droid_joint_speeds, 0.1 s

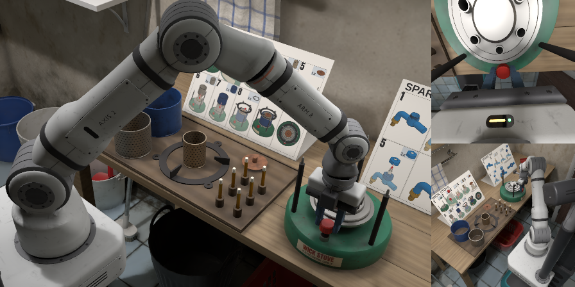R joints 46 39 93 0 48 -51, 469 -418 104, 0 -1 -100, 10 -99 1, 30. Torso joints 487. Base. Camera -295 -703 884, 63 50 -60, 64 -76 4

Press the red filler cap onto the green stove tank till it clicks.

[0.00, 0.01, -0.01, 0.00, 0.00, 0.00, 1.00, -0.001, 0.000, 0.000, 0.00]
